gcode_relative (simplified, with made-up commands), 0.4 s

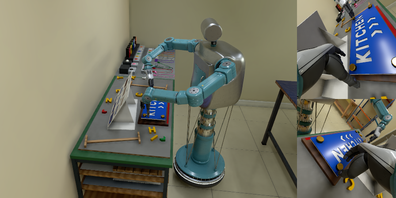R 433 -260 921, 0 0 -100, 1 100 0, 41, tips 15 19 124, 24 75 125, 7 75 126. L 549 115 921, 0 0 -100, -23 97 0, 69, tips 15 11 123, 15 -103 124, 6 -43 74. Base. Camera 811 1461 1820, -18 -85 -50, -98 19 2

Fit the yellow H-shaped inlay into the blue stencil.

T2 G91 G1 X-7.9 Y70.6 Z0.0 A0.1 B-0.1 C-8.8 S54.0
T2 M100 (thumb) -0.3 -4.3 0.1
T2 M100 (index) 0.0 2.7 -0.3
